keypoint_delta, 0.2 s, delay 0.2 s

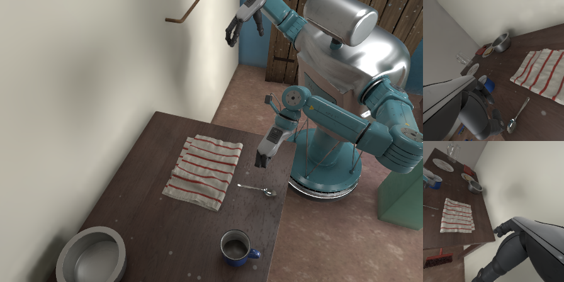R 90 556 884, 0 100 0, -90 0 -43, 96, tips 15 -12 123, 21 106 124, 4 106 125. L 129 749 504, 1 100 0, 61 0 79, 7, tips 18 -30 106, 18 -61 107, 6 -43 74. Camera 903, -4 78 62, 100 5 0

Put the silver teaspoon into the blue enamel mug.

R500500500499501500499501500 L471552501499500505500500493t500502501i500497501m500500502
